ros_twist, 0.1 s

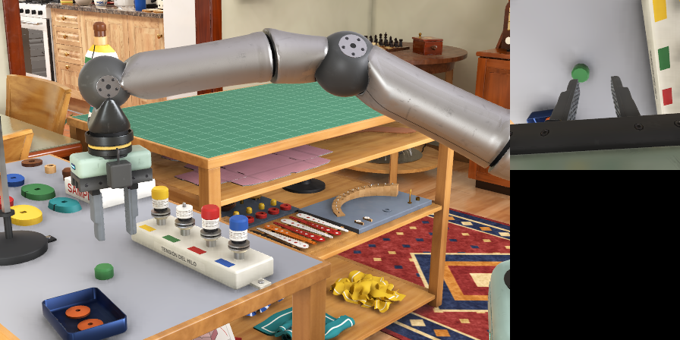R 698 177 72, 0 0 -100, -69 -72 0, 39. Base. Camera 207 1084 465, 27 -92 -29, -96 -28 0

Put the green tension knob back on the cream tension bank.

twist: {linear: {x: 0.036, y: 0.056, z: -0.059}, angular: {x: 0.02, y: -0.03, z: 0.30}}
gripper: {position: 0.039}
cmd_vel: {linear: {x: 0.000, y: 0.000}, angular: {z: 0.00}}
